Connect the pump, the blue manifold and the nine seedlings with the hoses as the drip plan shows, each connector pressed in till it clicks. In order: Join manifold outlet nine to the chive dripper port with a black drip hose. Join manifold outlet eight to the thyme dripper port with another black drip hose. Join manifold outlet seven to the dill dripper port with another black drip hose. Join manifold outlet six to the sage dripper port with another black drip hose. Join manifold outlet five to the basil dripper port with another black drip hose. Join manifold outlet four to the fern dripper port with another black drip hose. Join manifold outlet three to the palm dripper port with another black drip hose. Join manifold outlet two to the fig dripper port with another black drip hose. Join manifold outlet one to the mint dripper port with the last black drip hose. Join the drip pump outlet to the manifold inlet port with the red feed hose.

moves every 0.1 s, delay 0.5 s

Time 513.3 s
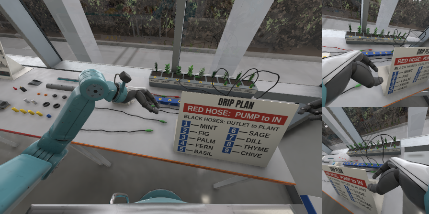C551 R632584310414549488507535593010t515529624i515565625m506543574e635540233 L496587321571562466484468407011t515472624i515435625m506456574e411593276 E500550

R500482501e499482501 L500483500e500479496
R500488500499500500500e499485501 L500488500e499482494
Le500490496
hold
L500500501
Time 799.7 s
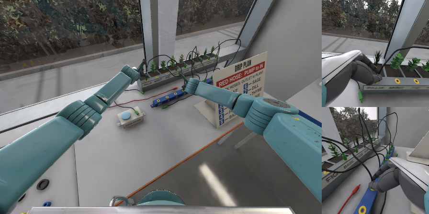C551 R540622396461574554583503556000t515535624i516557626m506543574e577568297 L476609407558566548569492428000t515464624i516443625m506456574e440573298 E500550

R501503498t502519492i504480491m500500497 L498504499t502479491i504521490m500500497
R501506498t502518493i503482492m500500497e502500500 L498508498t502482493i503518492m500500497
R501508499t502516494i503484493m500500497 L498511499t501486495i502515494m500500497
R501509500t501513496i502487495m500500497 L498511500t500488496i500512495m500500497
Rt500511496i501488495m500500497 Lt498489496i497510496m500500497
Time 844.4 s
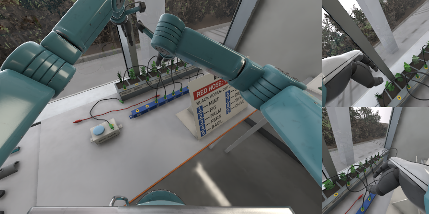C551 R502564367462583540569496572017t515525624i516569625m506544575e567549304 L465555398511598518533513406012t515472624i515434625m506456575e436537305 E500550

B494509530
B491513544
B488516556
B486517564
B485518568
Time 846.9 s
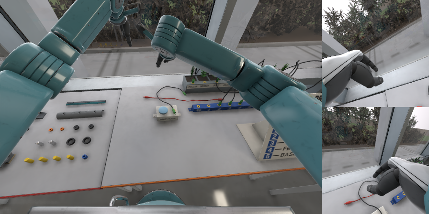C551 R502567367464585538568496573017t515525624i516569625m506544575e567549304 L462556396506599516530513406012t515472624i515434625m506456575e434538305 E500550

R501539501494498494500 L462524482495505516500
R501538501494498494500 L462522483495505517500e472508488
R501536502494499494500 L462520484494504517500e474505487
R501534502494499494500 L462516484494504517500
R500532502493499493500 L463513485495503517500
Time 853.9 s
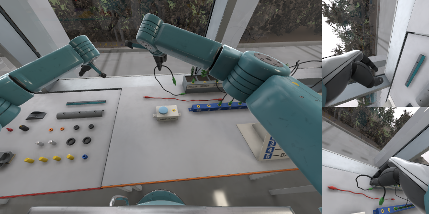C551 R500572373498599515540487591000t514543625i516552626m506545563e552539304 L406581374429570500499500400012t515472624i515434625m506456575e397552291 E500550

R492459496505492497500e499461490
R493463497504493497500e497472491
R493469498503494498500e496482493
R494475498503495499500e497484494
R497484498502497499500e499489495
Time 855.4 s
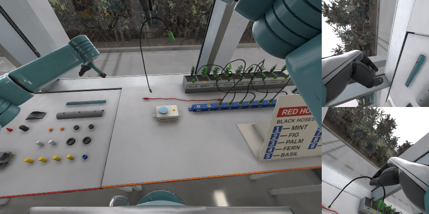C551 R491529371503595531510469595000t514543625i516552626m506545563e549510298 L406580374429570500499500400012t515472624i515434625m506456575e397552291 E500550

hold
hold
hold
hold
hold
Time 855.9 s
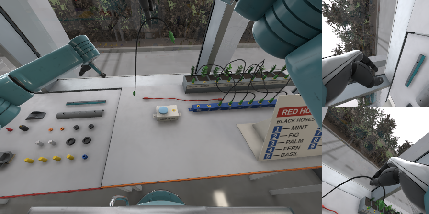C551 R491529371503595531510469595000t514543625i516552626m506545563e550510298 L406581374429570500499500400012t515472624i515434625m506456575e397552291 E500550

hold
hold
hold
hold
hold
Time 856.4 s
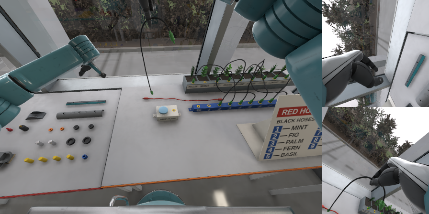C551 R491529371503595531510469595000t514543625i516552626m506545563e550510298 L406581374429570500499500400012t515472624i515434625m506456575e397552291 E500550

hold
hold
hold
hold
hold
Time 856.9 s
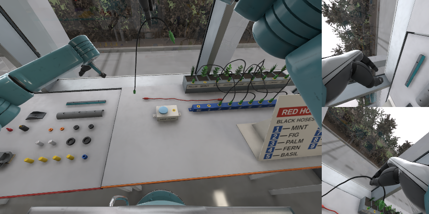C551 R491529371503595531510469595000t514543625i516552626m506545563e550510298 L406581374429570500499500400012t515472624i515434625m506456575e397552291 E500550

hold
hold
hold
hold
hold
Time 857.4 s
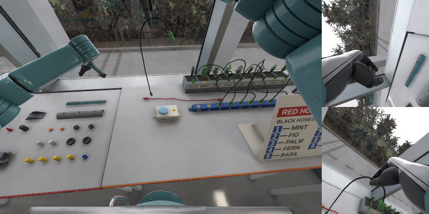C551 R491529371503595531510469595000t514543625i516552626m506545563e550510298 L406581374429570500499500400012t515472624i515434625m506456575e397552291 E500550

hold
hold
hold
hold
hold
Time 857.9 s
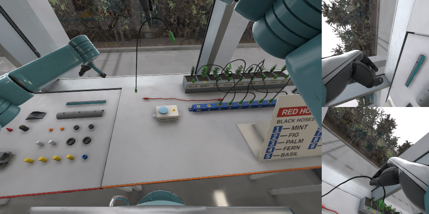C551 R491529371503595531510469595000t514543625i516552626m506545563e550510298 L406581374429570500499500400012t515472624i515434625m506456575e397552291 E500550

hold
hold
hold
hold
hold
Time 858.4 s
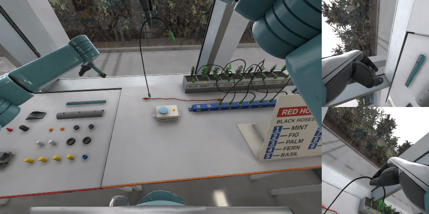C551 R491529371503595531510469595000t514543625i516552626m506545563e550510298 L406581374429570500499500400012t515472624i515434625m506456575e397552291 E500550

hold
hold
hold
hold
hold
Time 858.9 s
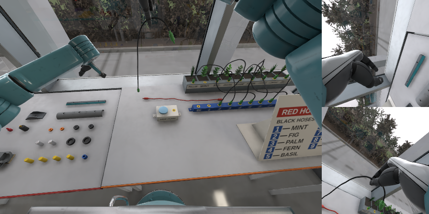C551 R491529371503595531510469595000t514543625i516552626m506545563e550510298 L406581374429570500499500400012t515472624i515434625m506456575e397552291 E500550

hold
hold
hold
R495500488499497500500
R490501475499495500500
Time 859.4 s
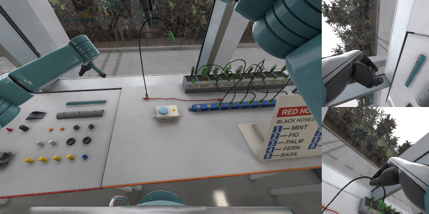C551 R491529371503595531510469595000t514543625i516552626m506545563e550510298 L406581374429570500499500400012t515472624i515434625m506456575e397552291 E500550

R488502467499494500500
R487502466498493500500
R486502466498493500500e506494498
R486502466498493500500
R487503466498493500500 L500500500
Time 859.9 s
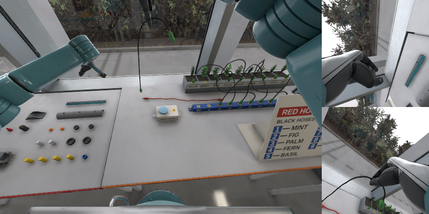C551 R490529369503595530508470595000t514543625i516552626m506545563e550509298 L406581374429570500499500400012t515472624i515434625m506456575e397552291 E500550

R487504466498493500500
R487506467498493500500
R487508466498493500500
R488511467498493499500
R489513468497494499500e497501500
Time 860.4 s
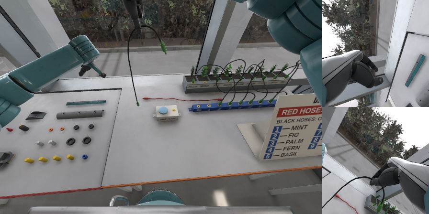C551 R483530351499596529496471596000t514543625i516552626m506545563e554508297 L406581374429570500499500400012t515472624i515434625m506456575e397552291 E500550

R490516470497495500500e497501500
R491518471497495499500
R492519473498495499500
R493517475498495500500
R495513480498497500500
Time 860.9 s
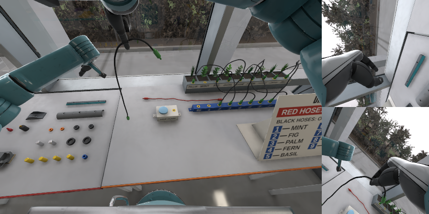C551 R476534333496597526484474595000t514543625i516552626m506545563e554508298 L406581374429570500499500400012t515472624i515434625m506456575e397552291 E500550

R497511486498498500500e497496498
R505515493e505492497
R514521499499500499500e514499501
R523529503498501499500e521510506
R526534504498502500500
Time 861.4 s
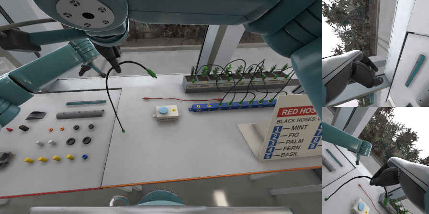C551 R471543318494597522475478594000t514543625i516552626m506545563e552510298 L406580374429571500499500400012t515472624i515434625m506456575e397552291 E500550

R528536502498502500500
R528537502498502499500
R529536503498502499500
R529536503497502499500
R529535502497502499500
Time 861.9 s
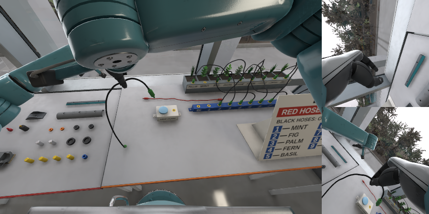C551 R476553315495598519474480594000t514543625i516552626m506545563e557511299 L406581374429570500499500400012t515472624i515434625m506456575e397552291 E500550

R529535502497503499500
R530535503497503499500
R530535503497503499500
R530535503498503499500
R530535503498503499500
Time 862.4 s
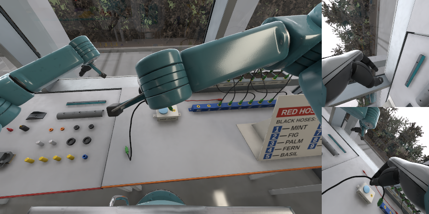C551 R491573316496599516477484596000t514543625i516552626m506545563e570522302 L406581374429571500499500400012t515472624i515434625m506456575e397552291 E500550

R531534503497503499500
R531533503497503500500
R533532503497503500500e529514486
R534531503498503499500
R535529503498502499500
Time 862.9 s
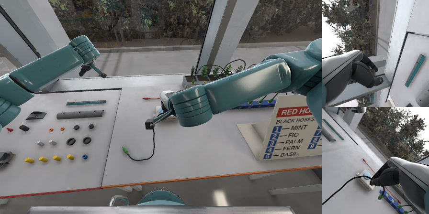C551 R507591317498599511482489598000t514543625i516552626m506545563e584534300 L406581374429571500499500400012t515472624i515434625m506456575e397552291 E500550

R536527503497502500500
R537527504497503500500
R538527504498503500500e526506478
R538527503498503500500e523504478
R537526503498503499500
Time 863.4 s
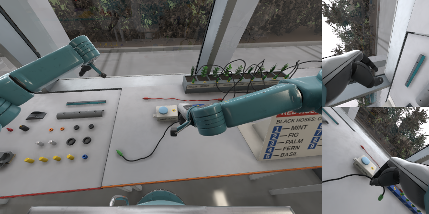C551 R524609318499600506487494599000t514543625i516552626m506545563e599543294 L406581374429571500499500400012t515472624i515434625m506456575e397552291 E500550

R533524503
R529521503
R523517502
R517513501
R509507500
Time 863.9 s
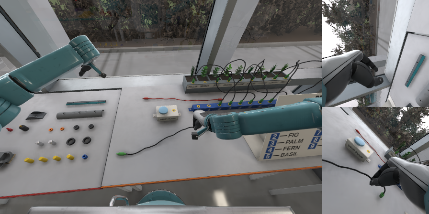C551 R544623319500600501491498600000t514543625i516552626m506545563e613547282 L406581374429571500499500400012t515472624i515434625m506456575e397552291 E500550

R503502500
hold
hold
hold
hold
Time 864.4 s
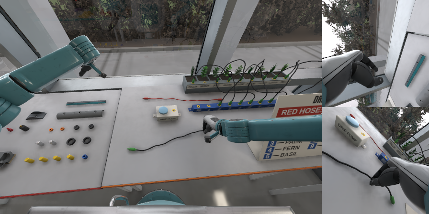C551 R558634321501600500493500600000t514543625i516552626m506545563e620551273 L406581374429570500499500400012t515472624i515434625m506456575e397552291 E500550

hold
hold
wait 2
Ri502488496
Rt501504498i501495498m500499503
Rt501493499i499506499m500499506
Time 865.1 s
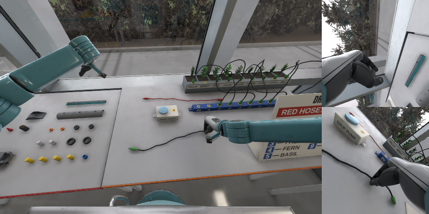C551 R558634320501600500493500600000t514543625i516552626m506545563e620551273 L406581374429570500499500400012t515472624i515434625m506456575e397552291 E500550

Rt501487499i499513500m500498509
Rt500487499i498516500m500499508
Ri499510500m500499504
Rt500496500m500500502
Rm500501502
R500497501499500500500 L501500499t500499500i500501500
R501488504499501499500 L503502498500501499500t501495499i501505499m500500498
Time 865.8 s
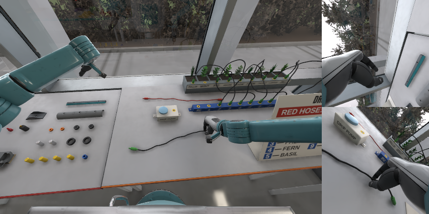C551 R558634321501600500493500600001t515535625i516559625m506543570e620551273 L406581374429570500499500400012t515472624i515434625m506456575e397552291 E500550

R501481510500503496500i500499500e497487508 L506505495500502498500t501500500i500501500m500500499
R502484520500505492500e488488518 L512511488500503496500t500501500
R502491528499507490500e480491525 L518515484500504495500m500500501
R502496530499507490500 L520518483500504495500
R502499525499506491500 L519516485500503496500
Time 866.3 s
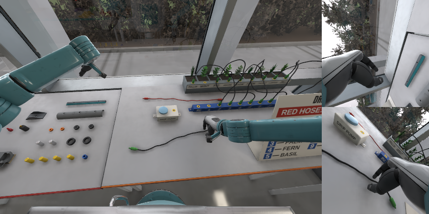C551 R558633321501600500493500600011t515528625i515565625m506544574e620550273 L406581373429571501499500400011t515472624i515435625m506456575e397552291 E500550

R502500513 L511510491
R501500504500501498500 L503503497499501499500t500499500
hold
hold
hold
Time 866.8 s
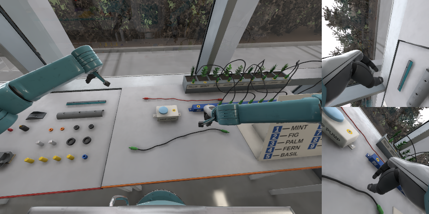C551 R560627333515599498503502600011t515528625i515565625m506544575e614545282 L414588367435576505493501400011t515472624i516435625m506456574e394556288 E500550

B496497501
B486491503
B474484505
B463478507
B456473509
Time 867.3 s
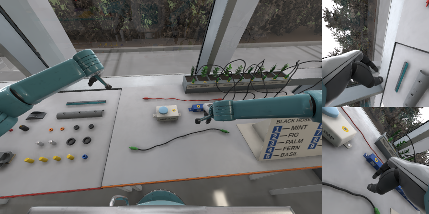C551 R561627335518598497505502600011t515528625i515565625m506544575e611545285 L416589365436576506491500400010t515471624i516435625m506456574e394557287 E500550

B452470511
L501500500 B451469511
B454471510
B461476508
B470482506
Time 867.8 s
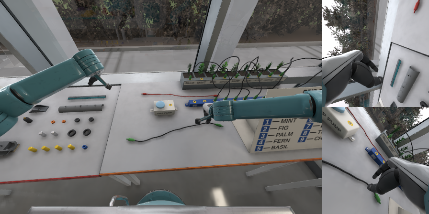C551 R561628335518598497505502600011t515528625i515565625m506544575e609545287 L416589365436577505491500400010t515471624i516435625m506456574e392557290 E500550

B481488504
B492495502
hold
hold
hold
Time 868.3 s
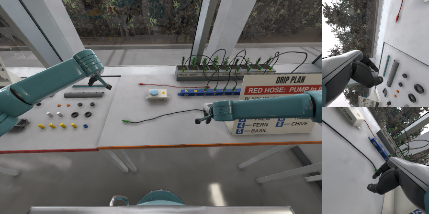C550 R561627335518598497505502600011t515528625i515565625m506544575e609546287 L416589366436576506491500400010t515471624i516435625m506456574e392557290 E500550

hold
hold
hold
R501500511500503495500 L510511493500502499500
R501500521499507490500 L521522486501503498500
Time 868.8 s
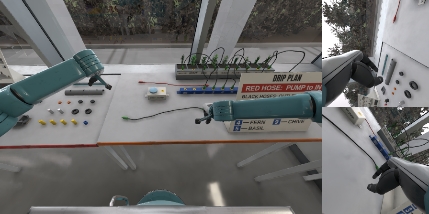C551 R561628335518598497505502600011t515528625i515565625m506544575e611545284 L416590365436576505491500400010t515471624i516435625m506456574e394557287 E500550

R500499525499509487500 L528531482501504497500
R500497526499510485500 L531536481501505498500
R501496524499511484500 L533538480502505499500
R500496523498511484500e457502521 L534537481503505500500
R501496522498511484500e457503518 L534535481503504501500
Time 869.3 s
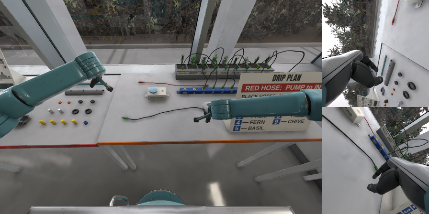C550 R561628338523597496508502600011t515528625i515565625m506544575e609546286 L419592363437577507490500401010t515471624i516435625m506456574e393558287 E500550

R502496522499510483500 L533532480502504503500
R504497521499510483500 L532527479503503505500e520517503
R505498520499509484500 L531523479504503506500
R504506515499508488500 L524524483503502505500
R503514510500505491500 L515525489501501504500
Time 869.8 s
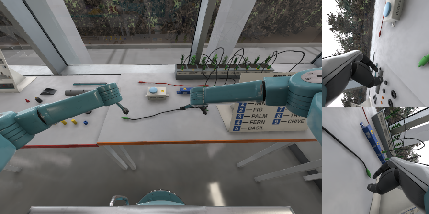C551 R563626350546588486528500596011t515528625i515565625m506544575e590547298 L436611354439578515481504402010t515471624i516435625m506456574e397569285 E500550

R502511505500502495500 L506516495500501502500
L502506498
hold
L500500500
hold
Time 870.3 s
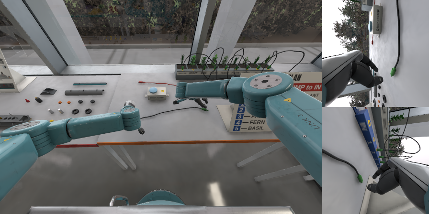C551 R565626359564572474543494590011t515528625i515565625m506544575e568553303 L451625344434571522476508403010t515471624i516435625m506456574e408579286 E500550

hold
hold
hold
L499500501
hold
hold
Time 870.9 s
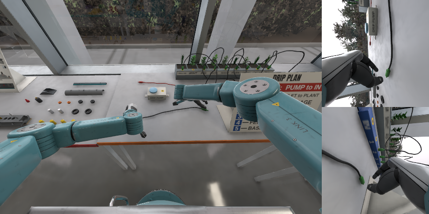C551 R566628360566570474544492590011t515528625i515565625m506544575e564557302 L452628343433571523475507403010t515471624i516435625m506456574e410581285 E500550

hold
R499512499500499500500 L500511500500497500500
R498523498500497500500e497519495 L499522501500495500500
R499524498 L500524501
R500517500 L500518501
R500510500 L500510500
R500506500 L499506500
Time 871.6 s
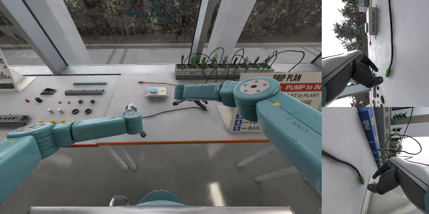C551 R566628360566570474544492590011t515528625i515565625m506544575e564557302 L451628343433571522476508403010t515471624i516435625m506456574e410581285 E500550

Rt502500500 L499505500500500500500t502501501
Rt504500500 Lt504501501
R501504500 Lt505502501
Rt504505500i500496500 Lt504496501i500505500
hold
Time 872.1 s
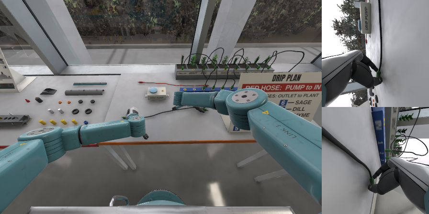C550 R565636360567570476541492591010t513529624i515565625m506544575e561564301 L451637344432571520480508402009t513470624i516435625m506456574e413585284 E500550

Ri501495500 Li500506500
Rt504505500i501494500 Lt504494500i501506500
Ri501494500 Lt504493500i501507500
Rt503504500i501493499 Lt504493499i501508499
Rt503504500i501491499 Li501506498
Rt503501500i501495499 Lt504489496i502512495m500500498
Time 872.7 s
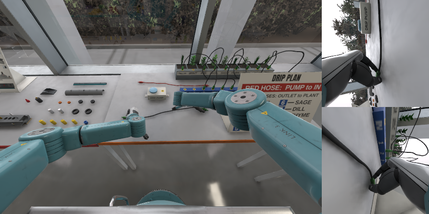C550 R565637360567570476541492591008t511531624i515563626m506544575e560565301 L451637344432570520480508402007t511469625i515438626m506456574e414585284 E500550

Rt504506498i502489496m500500498 Lt504484494i503517493m500500497
Rt504512496i503484494m500500497 Lt504483494i503519493
Rt504516495i503481493 Li503518493m500500497
Ri503483494m500500497 Lt504485495m500500497
Rm500500497 Lm500500497
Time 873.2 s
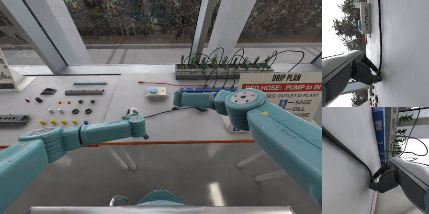C550 R565637360567570476541492591003t512534624i515560627m506544575e560565301 L452637344432570520480508402002t512466625i515441627m506456574e413585284 E500550

Rm500500497
Ri503482493m500500497 Lm500500497
hold
Rm500500497
R499502498 L500502499m500500497
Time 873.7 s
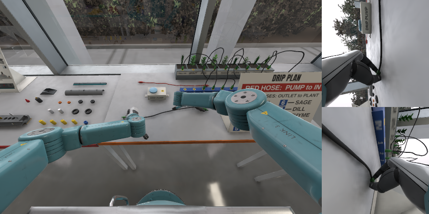C550 R565637360567570476541491591001t513535624i516558626m506544571e560565300 L451637344432570521480509403001t512464624i516441626m506456570e413585284 E500550

R494491497500500502500t504513496i503484494m500500497 L503491500499499498500t504486495i503517494e499494504
R487477497502500505500m500500497 L508476501500498495500i503516495m500500497
R481466497504501508500t502510497i502488496 L510464504501496491500t502488497i502513496m500500497
R476465495505502511500t501509497i502489496m500501498 L510462505501495488500t502490497i501511496
R474473494506503514500t501510497i502488496 L507468508502494485500t502491498i501509497
R475482494506503515500t501512496i502487496 L504475509502493484500t502493498i501506498m500500501
